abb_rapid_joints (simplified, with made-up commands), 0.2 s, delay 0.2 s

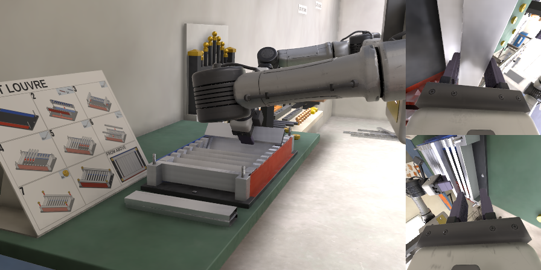R joints 89 81 -98 91 135 -73 5, 463 -457 149, 8 70 -71, -8 -70 -71, 27. L joints 79 1 -96 88 89 -39 76, 437 -230 86, -8 -70 -71, -8 -70 71, 49. Torso joints 268. Base. Camera 199 1008 365, 29 -93 -23, -95 -30 2
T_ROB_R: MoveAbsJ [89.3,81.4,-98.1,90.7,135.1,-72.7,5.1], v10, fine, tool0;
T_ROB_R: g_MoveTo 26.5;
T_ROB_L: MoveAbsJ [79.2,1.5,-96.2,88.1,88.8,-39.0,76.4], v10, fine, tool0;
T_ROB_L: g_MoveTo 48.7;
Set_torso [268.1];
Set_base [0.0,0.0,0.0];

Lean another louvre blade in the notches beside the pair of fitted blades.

T_ROB_R: MoveAbsJ [89.2,81.3,-98.1,90.6,135.2,-72.6,4.9], v10, fine, tool0;
T_ROB_L: MoveAbsJ [76.2,6.0,-97.8,90.4,87.4,-36.8,73.5], v150, fine, tool0;
T_ROB_L: g_MoveTo 39.7;
Set_torso [269.4];
